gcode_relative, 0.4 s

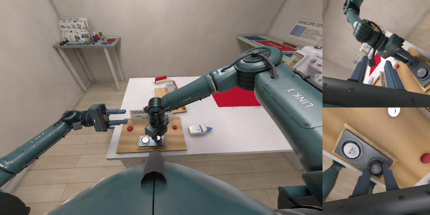R 386 0 65, -1 -1 -100, 74 -67 0, 28. L 407 141 206, 0 -100 1, -33 -1 -94, 38. Base. Camera 110 -4 558, 70 -3 -71, -5 -100 0

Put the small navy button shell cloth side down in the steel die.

T1 G91 G1 X-0.1 Y0.7 Z-14.5 A0.0 B0.0 C0.0 S24.0
